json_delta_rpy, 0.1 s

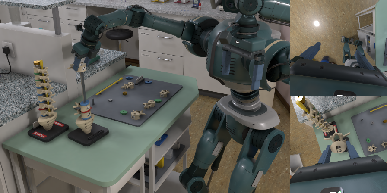R 595 -299 1141, 20 -43 -88, -90 -43 0, 47. L 323 334 1261, 0 0 -100, 0 -100 0, 110. Base. Camera 954 999 1639, -40 -80 -44, -89 46 -2

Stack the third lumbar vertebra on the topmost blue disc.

{"right": {"position": {"x": 0.1, "y": 0.3, "z": -15.3}, "rotation": {"roll": -0.6, "pitch": -0.3, "yaw": 0.0}, "grip": 0.41}}
